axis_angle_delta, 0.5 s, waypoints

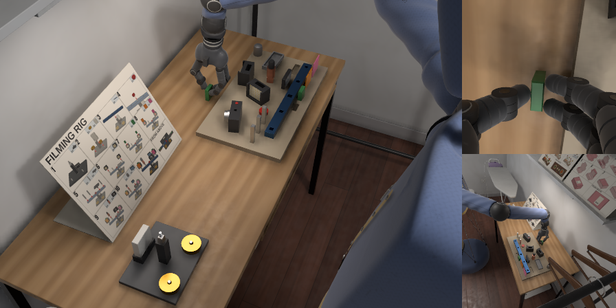R 926 -395 53, 8 2 -100, -96 -26 -9, 15, tips 0 -21 176, 15 16 178, -15 16 178. Base. Camera 21 590 1156, 43 -52 -73, -77 -64 0

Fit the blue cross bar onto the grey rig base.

gripper: 2.3; thumb: 0.0 -0.3 0.0; index: 0.0 0.6 0.0; middle: 0.0 0.6 0.0
base: 0.0 0.0 0.0
